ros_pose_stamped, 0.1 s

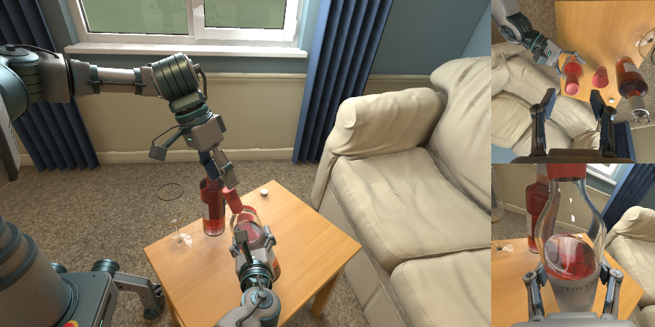R 595 27 649, 7 96 -27, 93 3 36, 72. L 522 43 831, 35 -16 -92, -52 79 -33, 60. Camera 517 -371 1174, 10 80 -59, 99 -10 4
right_pose: {position: {x: 0.5948, y: 0.0273, z: 0.6490}, orientation: {x: -0.472, y: -0.643, z: -0.511, w: 0.320}}
right_gripper: {position: 0.0723}
left_pose: {position: {x: 0.5222, y: 0.0427, z: 0.8308}, orientation: {x: -0.297, y: 0.935, z: -0.130, w: 0.147}}
left_gripper: {position: 0.0599}

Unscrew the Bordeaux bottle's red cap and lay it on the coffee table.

right_pose: {position: {x: 0.5945, y: 0.0276, z: 0.6512}, orientation: {x: -0.470, y: -0.646, z: -0.513, w: 0.316}}
right_gripper: {position: 0.0625}
left_pose: {position: {x: 0.5215, y: 0.0439, z: 0.8312}, orientation: {x: -0.297, y: 0.934, z: -0.130, w: 0.148}}
